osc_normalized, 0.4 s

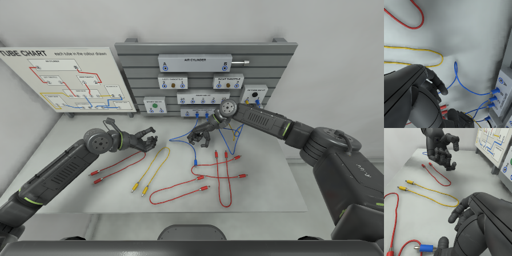R 445 -23 88, -56 15 -81, 34 94 -7, 15, tips 14 20 90, 14 58 91, 5 36 62, -8 34 55, -18 32 50. L 471 139 143, 51 -86 1, 5 4 100, 15, tips 14 -21 91, 14 -59 92, 5 -37 62, -9 -34 55, -18 -33 50. Base. Head 0 52. Camera 129 1 612, 62 0 -78, 0 -100 0

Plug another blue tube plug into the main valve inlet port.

[0.019, 0.049, -0.170, 0.031, -0.196, 0.333, 0.63, 0.000, 0.000, 0.000, 0.000, 0.000, 0.000, 0.000, 0.000, 0.000, 0.000, 0.000, 0.000, 0.000, 0.000, 0.000, -0.188, 0.510, 0.351, -0.038, 0.011, -0.046, 0.64, 0.000, 0.000, 0.000, 0.000, 0.000, 0.000, 0.000, 0.000, 0.000, 0.000, 0.000, 0.000, 0.000, 0.000, 0.000, 0.000, 0.000, 0.000, 0.000, 0.000]
